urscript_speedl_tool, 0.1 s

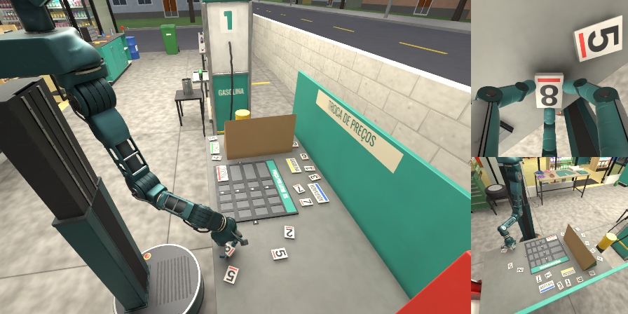R -58 798 471, 1 100 0, -92 1 -39, 44, tips 0 -31 152, 26 15 152, -26 15 152. Base. Camera 819, -1 60 80, 100 2 0

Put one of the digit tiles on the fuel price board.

speedl(in_tool([-0.001, 0.000, -0.049, 0.00, 0.00, 0.00]), a=5)
rq_move(205)
set_thumb([0.000, 0.000, 0.000])
set_index([0.000, 0.000, 0.000])
set_middle([0.000, 0.000, 0.000])
set_base([0.000, 0.000, 0.00])
